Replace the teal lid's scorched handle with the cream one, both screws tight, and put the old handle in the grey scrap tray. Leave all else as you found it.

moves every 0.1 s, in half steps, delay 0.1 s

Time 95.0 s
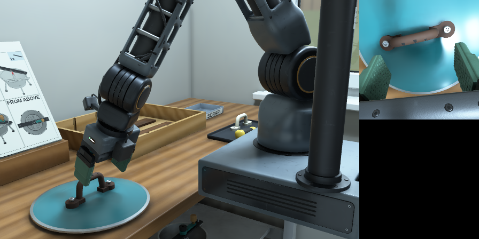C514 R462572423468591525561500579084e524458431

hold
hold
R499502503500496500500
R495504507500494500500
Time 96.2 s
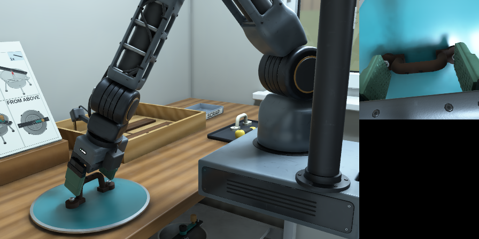C514 R454579429466591522555500584084e515463432

R498502501
hold
R500500500
hold
R501500502500500500460
R500500500500500500460
R500500500500500500460
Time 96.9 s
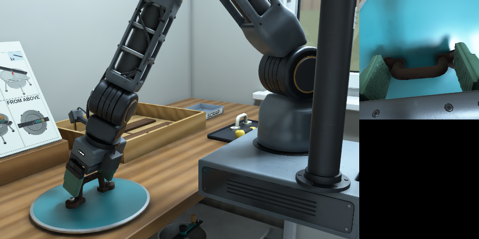C514 R454580429466591522555500584084e515463432

hold
hold
R500500500500500500460
R500500500500500500490
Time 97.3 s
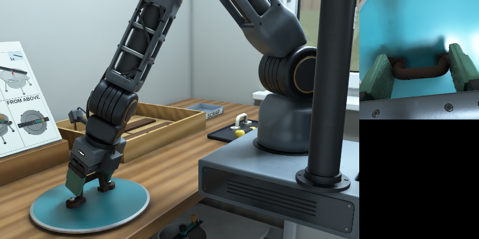C514 R454580429466591522555500584071e515463432

R500500500500500500490
R500500500500500500490
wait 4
R500496500
R500490500
R501484502
R501482502
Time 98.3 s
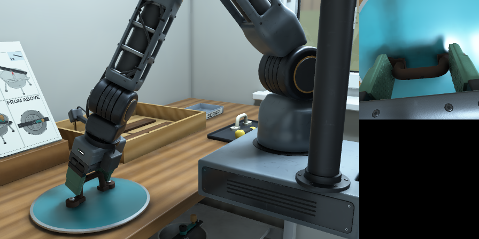C514 R454579429466591522555500584071e516463432

R500484500
R500488500
hold
hold
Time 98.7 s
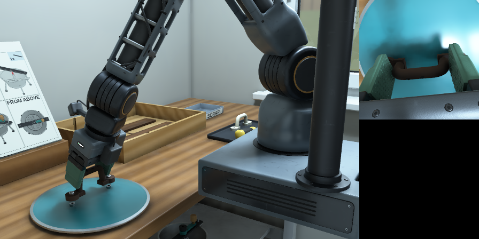C514 R454575429466591522555500584071e518461433

hold
R495498507
R489494519500498500500
R478492540500496500500
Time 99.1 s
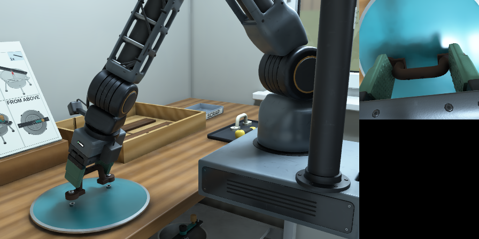C514 R453575429466591522555500584071e518461434

R464492561500496500500
R450496582499494503500
R442498597499492503500
R441498604501492502500
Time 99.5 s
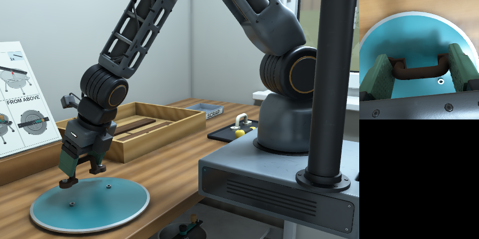C514 R444574445464591520551501586071e514462443

R442500602501492502500
R450508586501494502500
R459518570501494502500
R473528543
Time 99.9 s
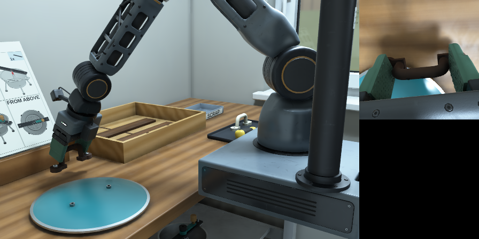C514 R433576465462591518546502589071e507468453

R484536522
R495534507
R501528502
R500516500
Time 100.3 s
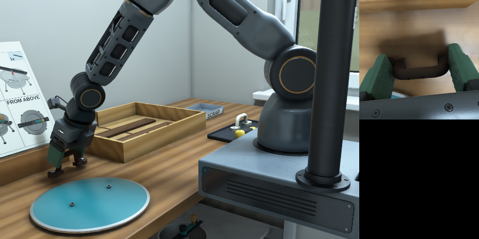C514 R430582469462591518545502589071e503472454

R499508498
hold
R502502499
hold
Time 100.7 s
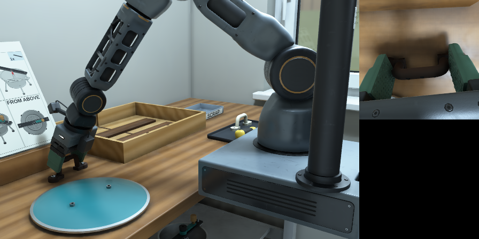C514 R430584469462591518545501589071e502474454

hold
R500502500500500500513
hold
hold
hold
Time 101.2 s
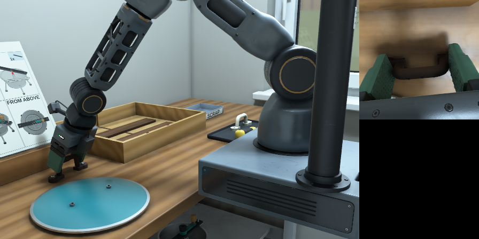C514 R430584469462591518545501589071e502474454

hold
R500500500498500501500
hold
hold
